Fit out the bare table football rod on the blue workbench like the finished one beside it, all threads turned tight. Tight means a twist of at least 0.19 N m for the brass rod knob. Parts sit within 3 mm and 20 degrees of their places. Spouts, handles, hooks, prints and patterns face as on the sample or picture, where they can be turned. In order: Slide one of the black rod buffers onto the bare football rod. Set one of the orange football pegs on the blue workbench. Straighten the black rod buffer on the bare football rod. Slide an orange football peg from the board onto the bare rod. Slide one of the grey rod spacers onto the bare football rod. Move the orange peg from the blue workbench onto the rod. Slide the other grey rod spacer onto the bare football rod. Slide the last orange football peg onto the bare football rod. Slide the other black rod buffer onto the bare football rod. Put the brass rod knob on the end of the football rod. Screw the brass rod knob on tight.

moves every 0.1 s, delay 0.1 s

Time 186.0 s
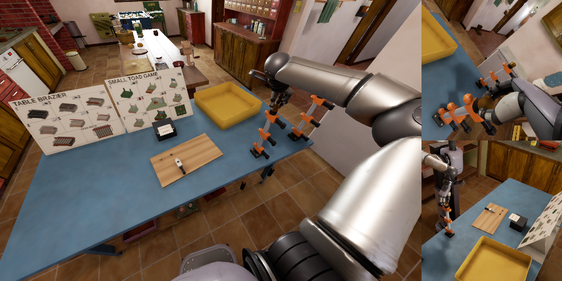C549 R566584370500600500593501537023t513521604i520556605m505557605r491536547e573536292 E485549

Rt500499500i500501500m500501500r501499500
R499498498500508500500t500498500i500503500m500503500
Rt500497500i500504500m500503500
Rt500497500i500504500m500504500
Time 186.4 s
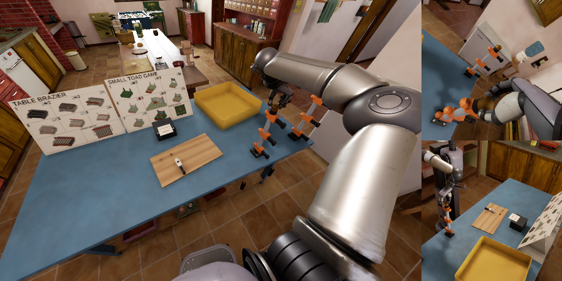C549 R566584369500600500599500513028t512519605i520559605m505559605r492535547e569536295 E485549

Rt500496500i500504500r500499504
Rt500498500
Rr499500506
R499499499500492500500r499500505
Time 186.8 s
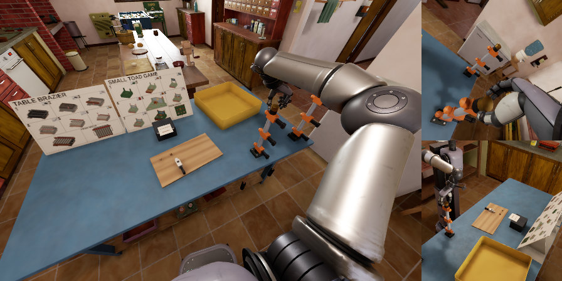C549 R566584370500600500599500512035t512516605i520563605m505563605r492534551e569536295 E485549

R499499499500477500500
R499498499500459500500
R500499498500445500500e546511469
R499499498500436500500
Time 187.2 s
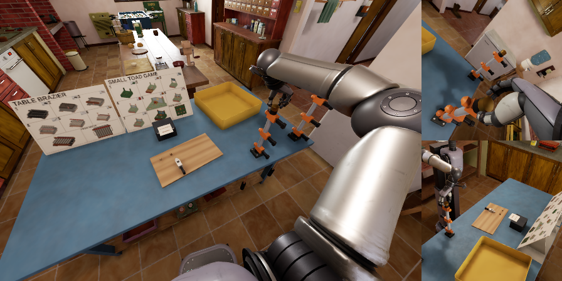C549 R566584370500600499592500540035t512515605i520563605m505563605r491534555e577537289 E485549

R499499498501432500500
R498499499501430500500
R498499499501430500500e537540478
R498499499501430500500
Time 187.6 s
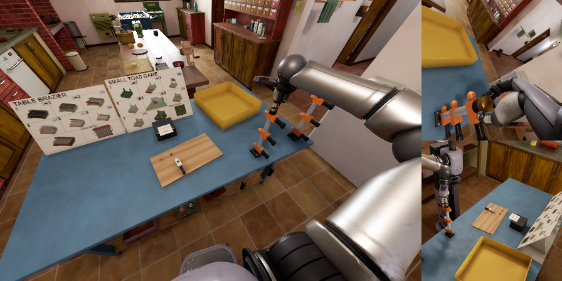C549 R566584370499600499539501592035t512515605i520563605m505563605r491534555e592547279 E485549

R499499500501430500500
R500499500501430500500
R500499500502430500500
R500498500502430500500
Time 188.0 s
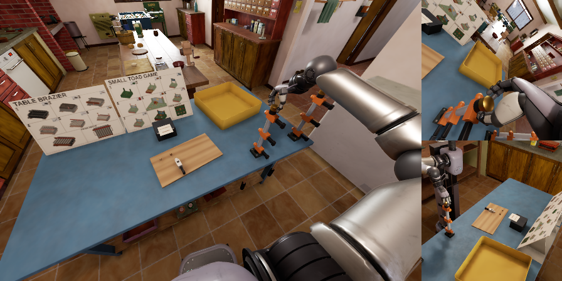C549 R565584369500600498462502592035t512515605i520563605m505563605r491534555e594554280 E485549

R499498500502429500500
R498498500502432501500t500506500i500495500m500495500
R497498501501438501500
R496498500501453502500t500506500i500494500m500495500
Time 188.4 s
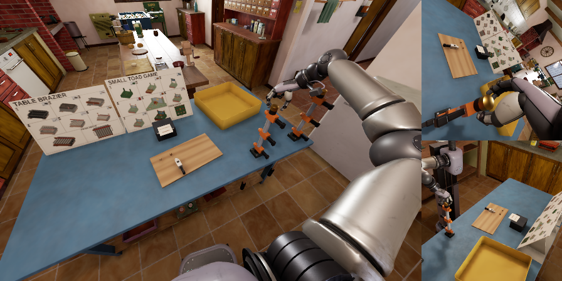C549 R566584369501600499408502539030t512518605i520561606m505561606r491534555e583552293 E485549

R496498499501471501500t500505500i499499500m500501500
R498498497501486501500t500503499i499499499m500499499
R499498498501494500500t500509498i499497499m500496499r500500499
R499499499500506500500t501514496i499494499m500493498r500500497
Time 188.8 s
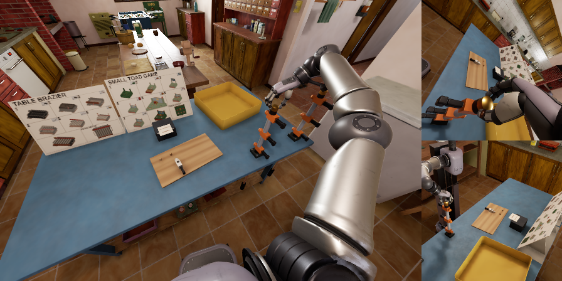C549 R566584369500600500400500507026t513520605i520558605m505559605r491534555e575553300 E485549

R499499499500522499500t501515496i500493499m500493498e529499477
R499498499500540499500r500500498
R499498498501555500500r500500498
R499498498501564500500r500500498
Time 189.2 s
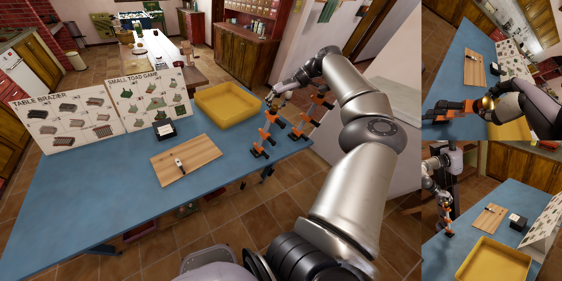C549 R566584370501600499406502533023t513522604i520557605m506557605r491534552e586553290 E485549

R498498499502569501500r500500498
R498498499502570501500e524504467
R498499499502570501500i498493498r500501498e513501480
R498498499502570501500e503495492
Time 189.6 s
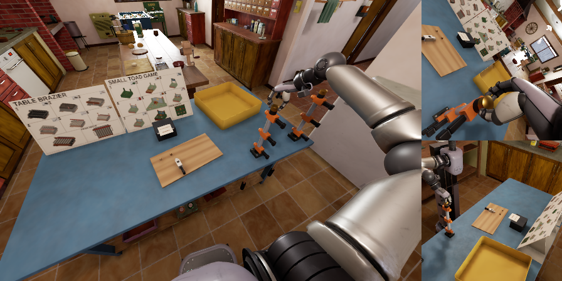C549 R566584369501600498455502589023t512522604i521557605m506558605r491534550e595554279 E485549

R498498500502571500500
R499498500501571500500t503513496r500501498
R499498500501571500500e470465519
R499498499501571500500
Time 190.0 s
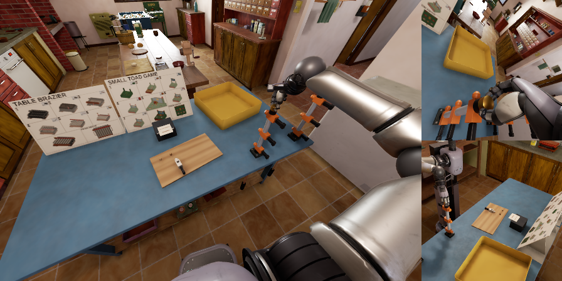C549 R565584369500600499531501595023t512522604i520557605m505558605r491536547e590546281 E485549

R499498499501571499500
R499498499501568499500
R499498499501561499500
R499498499501547499500t501507499i500497499m500497499
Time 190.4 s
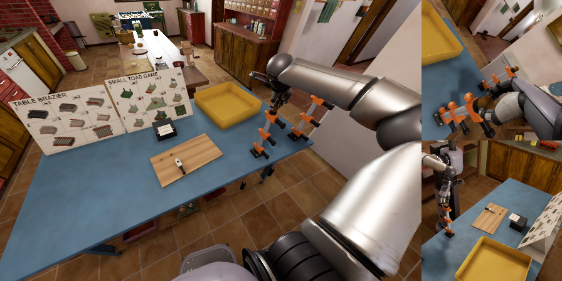C549 R566585369499600499589501545023t513522604i520557605m505557605r491536547e575537291 E485549

R499498499501529499500t500501500i500501500m500501500
Rt500499500i500502500m500502500
R499498498t500498500i500503500m500503500
R499498498500501500500t501497500i500504500m500503500
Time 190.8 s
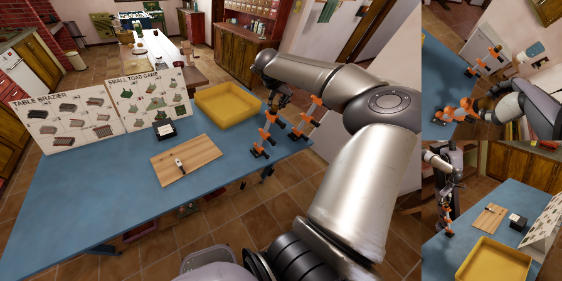C549 R566584370500600500599500513027t512520604i520559605m506559605r491536547e569536295 E485549

Rt501497500m500503500
Rt500497500r500499502
Rr500499504
R499499499500497500500r500498505
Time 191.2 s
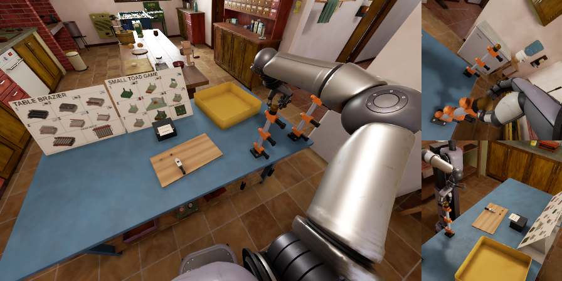C549 R566584369500600500599500512033t513517604i520563605m506563605r491535548e568536295 E485549

R499499499500485500500r500499505
R500499499500469500500r500499504e527503483
R500499499500452500500r500500503
R500499498500440500500
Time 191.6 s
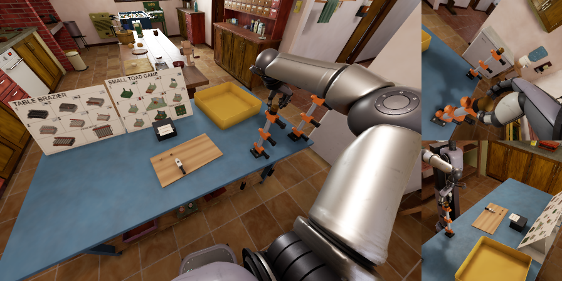C549 R566584370500600500595500532034t513516604i520563605m506563605r491534554e575536290 E485549

R499499498500433500500e551526467
R498499498501431500500
R498499499501430500500
R498499500501430500500
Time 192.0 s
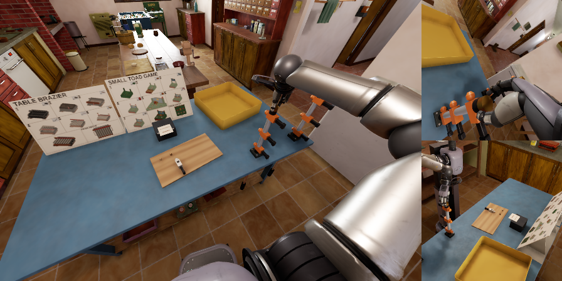C549 R566584369499600499548501588034t513516604i520563605m506563605r491534555e591546280 E485549

R499499500501430500500
R499498500501430500500
R500499500502430500500
R500499500502429500500
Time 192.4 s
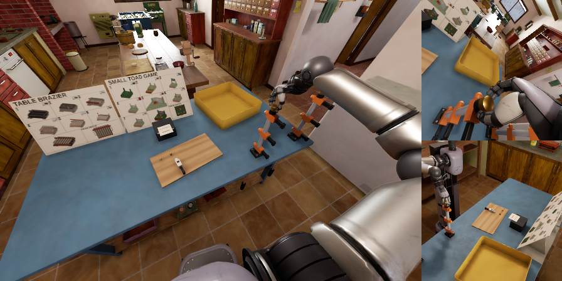C549 R565584369500600498471502596034t513516604i520563605m506563605r491534555e595553279 E485549

R500499500502429500500
R498498500502430500500t500504500i500496500m500496500e466498543
R497498500502435501500t500505500m500495500
R496499500501444502500t500505500i500495500m500495500
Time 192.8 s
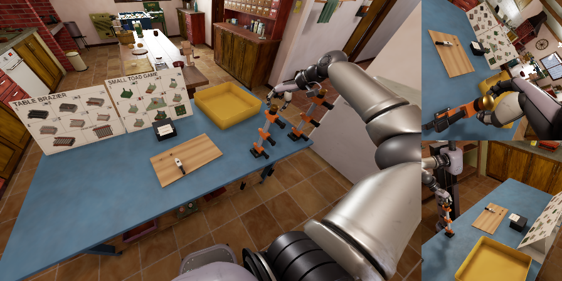C549 R566584369501600499412502548031t513518604i520561605m505561605r491534555e586553291 E485549

R497499499501462502500t500504500i500501500m500501500
R497499498501479501500t499500500i500499500m500499500
R498498498501491500500t500507498i500497499m500496498
R499498499500499499500t500515496i499492499m500492498r500500498
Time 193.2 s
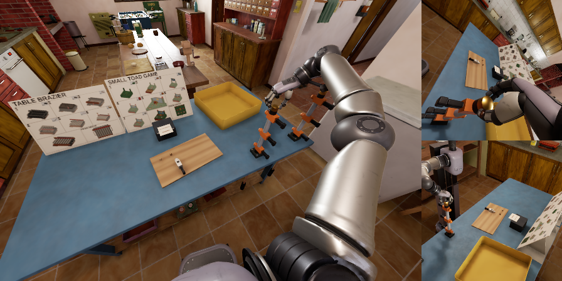C549 R566584369499600500400499507027t513519605i520559605m505559605r491534555e576554300 E485549

R500499500500514499500t501521494i499491498m499491497
R499498499500531499500r500500498
R499498499501549500500t501520494i499492498m499491497r500500498
R499498499501561500500r500500498
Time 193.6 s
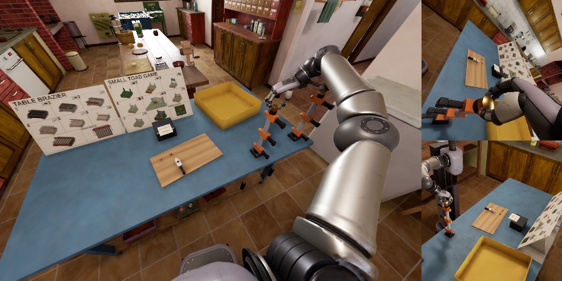C549 R566584370501600499403501525022t514522604i520557605m505557605r491534553e584552292 E485549

R498498499501567501500t500519494r500500498e540507454
R498498499502569501500t500518494r500500498
R498498500502570501500
R498498500502570501500i499491497m500490496r500501498e508499486
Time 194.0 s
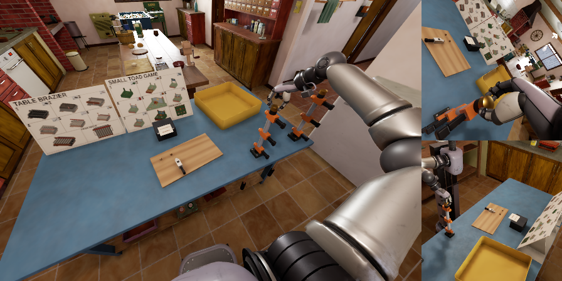C549 R566585369502600498446502584022t513523604i520557605m504557605r491534550e595554279 E485549

R498498500502570501500
R499498500502571501500
R499497500502571500500r500501498e476469515
R499497500502571500500
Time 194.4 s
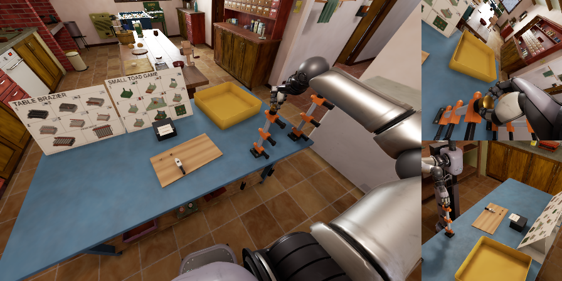C549 R565585369500600498522502598022t513523604i520556605m505557605r491535549e592548280 E485549

R500497499501571499500
R500497499501570499500
R500497499501565499500
R499497498501556499500t503514496i498494499m500493498
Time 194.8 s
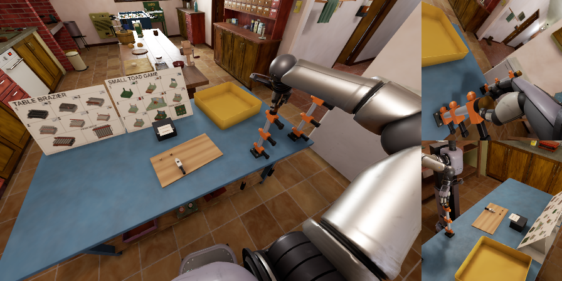C549 R566585369500600499585501553022t510522604i521556604m505557605r491536547e577537289 E485549

R500497497501538500500t503505499i499499500m500497499
R499497496501521500500t504500500i500502500m499500500
Rt504498501i500503500m499501500
R499498497t504497500i500504500m500502500
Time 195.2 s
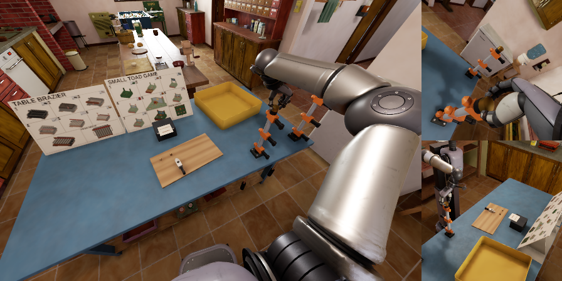C549 R566584369500600500599500514025t509520604i521558605m505559605r491536547e569536294 E485549

R499499499500501500500t502497500i500504500m500504500
hold
Rt501497500i500501500r500499502
Ri500501500r500499504
